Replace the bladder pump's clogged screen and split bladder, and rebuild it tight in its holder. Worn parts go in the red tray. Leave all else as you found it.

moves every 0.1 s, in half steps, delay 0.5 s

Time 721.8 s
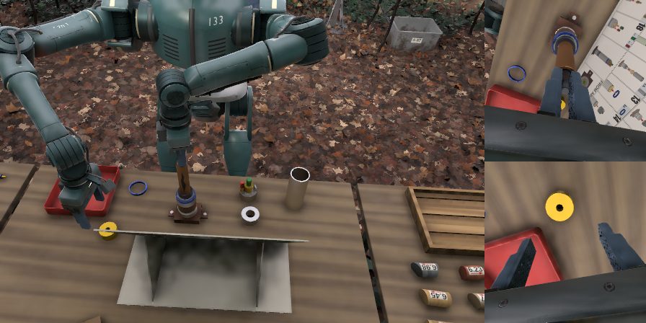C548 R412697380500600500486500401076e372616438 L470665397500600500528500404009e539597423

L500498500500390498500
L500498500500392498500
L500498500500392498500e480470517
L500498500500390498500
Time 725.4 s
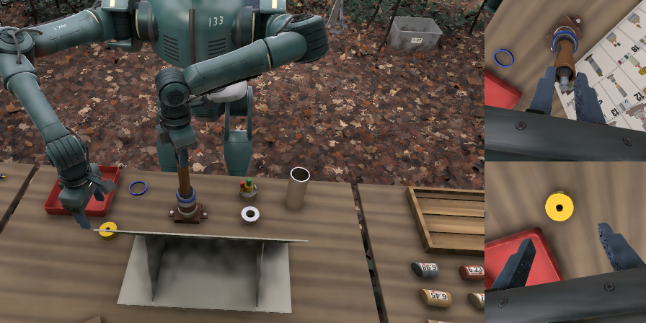C548 R412697380500600500486500401076e372616438 L469664397500600499546500411023e539596423

L498502502500612500500
L500500500500612500500
L500500500500604500500
L500500500500566500500
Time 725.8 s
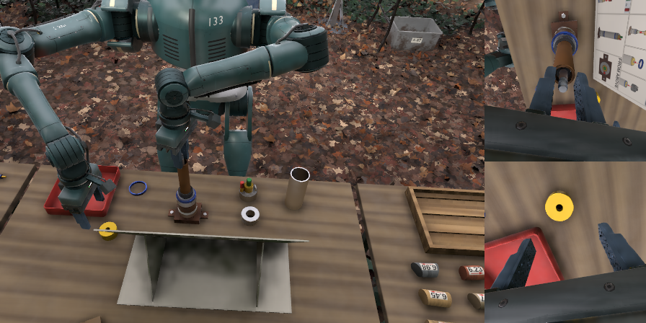C548 R412697380500600500486500401076e372616438 L469664397500600500456500410023e540601422

L500500500
hold
L500500500500500500477
hold
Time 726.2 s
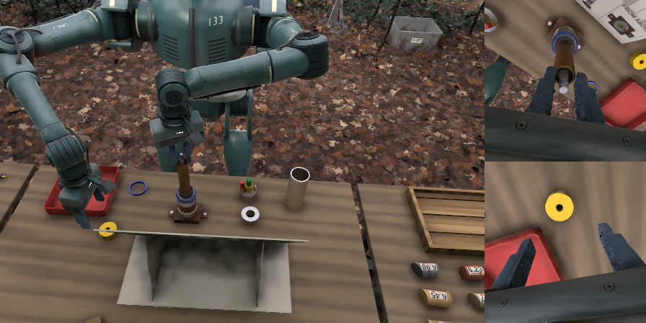C548 R412697380500600500486500401076e372616438 L469664397500600499404500472023e541605421

hold
hold
L500500500500492500500
L500500500500454500500e498486504
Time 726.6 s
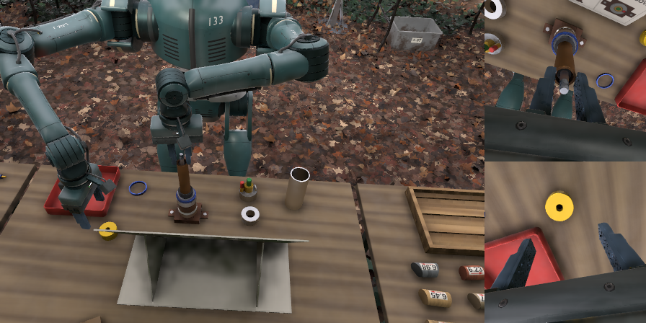C548 R412697380500600500486500401076e372616438 L470664397500600500400500491023e541606420

L500500500500412500500
L498500500500392500500
L498500500500388500500
L498500500500386500500
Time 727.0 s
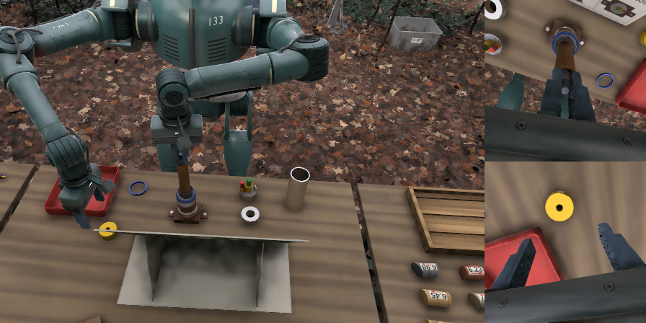C548 R412697380500600500486500401076e372616438 L470664397500600500400500491009e541606420

L500500500500386500500e495478507
L500500498500388500500
L500500500500388500500
L498500500500388500500
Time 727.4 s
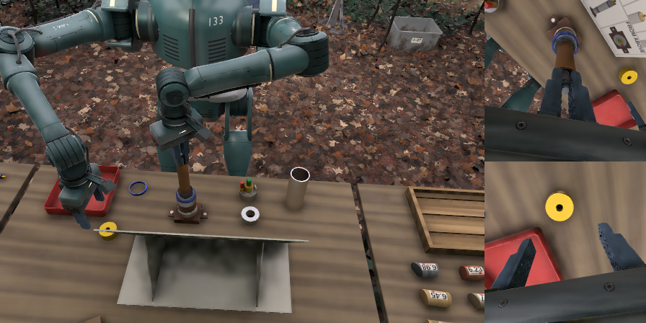C548 R412697380500600500486500401076e372616438 L470664397500600500426500433009e541603421

L498500500500388498500e489474509
L500500498500388500500
L500500498500388500500
L500500500500388500500
